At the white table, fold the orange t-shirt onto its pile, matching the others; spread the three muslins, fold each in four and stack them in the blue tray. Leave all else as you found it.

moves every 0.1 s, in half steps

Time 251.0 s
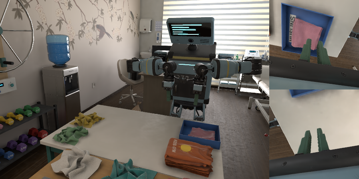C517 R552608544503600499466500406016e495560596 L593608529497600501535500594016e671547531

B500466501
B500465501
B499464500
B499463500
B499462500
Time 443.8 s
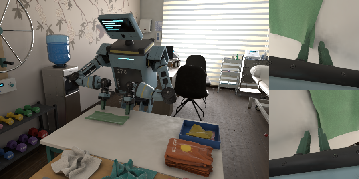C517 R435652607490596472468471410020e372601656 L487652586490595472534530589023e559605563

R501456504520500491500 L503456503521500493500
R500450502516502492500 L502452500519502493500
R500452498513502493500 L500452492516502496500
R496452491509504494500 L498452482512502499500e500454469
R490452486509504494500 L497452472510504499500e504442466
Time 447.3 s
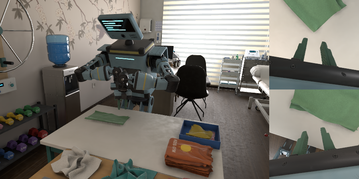C517 R468627593498600496403498476033e397583617 L479628550496600506597502524034e558580550

R543518473500528500500 L496518499500528502500
R541520473498528500500 L494518500500528502500
R538520472498526500500 L492522500500526502500
R536522472498526500500 L490522501500526502500
R532524473499526502500 L492524502500526502500
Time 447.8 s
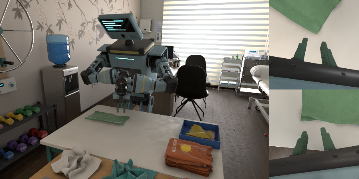C517 R479633586496600496400496502033e410586613 L477633550497600507600504498034e556582550

R527524475499526502500 L494524501500526502500
R519524479500524500500 L496524501500524502500
R514524482500524500500 L496524501500522502500
R509524485498520500500 L498526500498520500500
R505524488498516500500 L498524500498516500500
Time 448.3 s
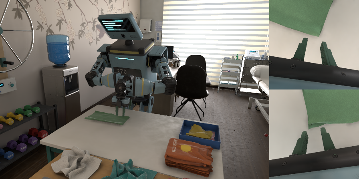C517 R484640580494600496403495524033e418590612 L476640550497600508597505476034e555585551

R499526490498512500500 L500524502500512502500
R498526490498510500500 L503526503500510502500
R498526492498508500500e502504501 L505528505498508500500
R500526492500506500500 L504526507498506500500
R498524492500504500500 L503524505500504500500
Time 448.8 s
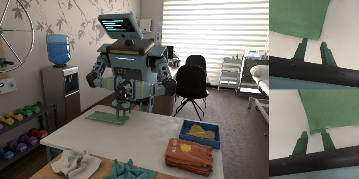C517 R484647578493600496406495533033e419592613 L477647552497600508594506467034e556587552

R499522494500504500500 L503522503500504500500
R497512497 L503512503
hold
R500500500498500500500 L500500500
hold
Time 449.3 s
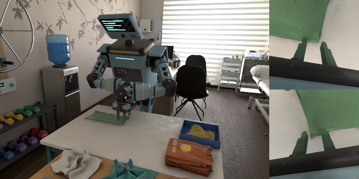C517 R484650577493600496406495535033e420593614 L478650552497600508594506465034e556588552

hold
R500506502 L500506502
R500512502 L503512503
R500518502502500500500 L503518503498500500500
R500520502 L500518502
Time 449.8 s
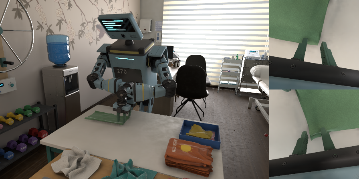C517 R484652577493600496407494535033e420594614 L478652553497600507594505465034e556590553

R502522501 L500520502499500502500
R500522500 L500522502
R500520500 L502520501
R500516500 L500514500
hold
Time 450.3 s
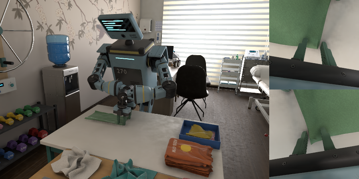C517 R484658578493600496406494535033e421597615 L478657553496600507594506465034e557592554

L500508500
R500504500 L500508500500500500500
hold
R500504500502500500487 L500508500500500500487
L498508500
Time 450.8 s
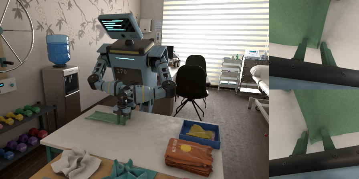C517 R484658578493600496406494535033e421597615 L479657553498600506594504465028e556591554

R498506500
L493506504503502503497
hold
hold
hold
hold
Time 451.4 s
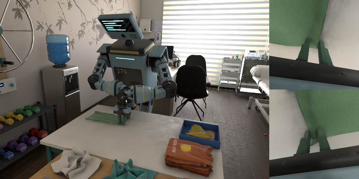C517 R484658578493600497406494535020e421597615 L479657553497600506594505465022e556591554

R496506501500502500490 L493506504500500500490e495496497
R496506501500502500490 L494506501500500498500
L498506500
L502506500500500500500
hold
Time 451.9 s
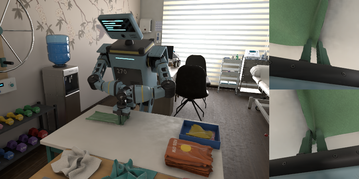C517 R484658578493600497407494535012e421597615 L478657553498600505594504465014e555591553

L500506500500500500496
L500506500500500500509
hold
L502506501
hold
R500500500 L500500498
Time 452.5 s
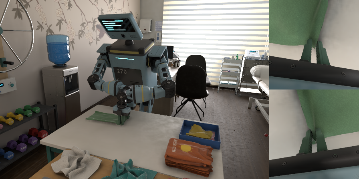C517 R484658578493600497407494535012e421597615 L478657553497600505594504465013e556591553

hold
hold
hold
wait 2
R500504500500500500488 L500504502500500500487
R500506500 L500508502
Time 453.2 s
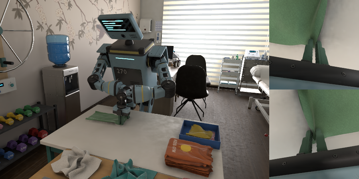C517 R484658578493600497407494535010e421597615 L478657553497600505594504465005e555591553

R500506500
hold
hold
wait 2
R500504500 L504508499
R500500500 L504504499
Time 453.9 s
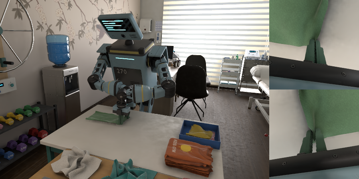C517 R484657578492600497407494535010e421597615 L478656553497600505593504465002e555590553

R500496500 L504500499
R500490500 L502494500
R498478500 L498482500
R494466501 L494468501
R487452505 L488452503
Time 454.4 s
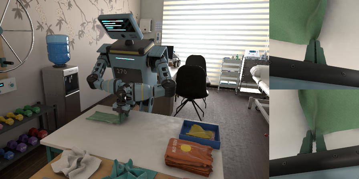C517 R483651578493600497407494535010e420595615 L477651553498600505594504465002e555589553

R483444506 L485446506
R489464505 L489466505
L496490501
hold
R500500500
